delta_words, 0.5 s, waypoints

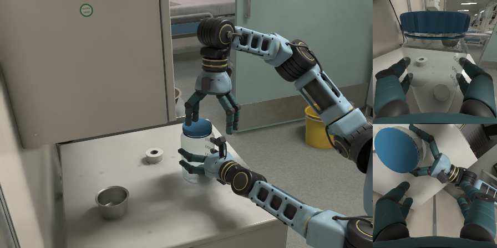R 44 449 874, -7 99 -14, 88 -1 -48, 94, tips 19 -55 131, 19 55 131, -19 55 131, -19 -55 131. L 11 586 964, -53 7 84, 85 0 53, 89, tips 19 52 132, 19 -53 132, -19 -53 132, -19 52 132. Camera 675, -2 46 89, 100 4 0

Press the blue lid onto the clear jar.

R right 0 close 1t500500500i500500500m500500500r500500500 L left 1 down 2 away 1 tipaway 0 close 10t500499500i500503500m500502500r500498500
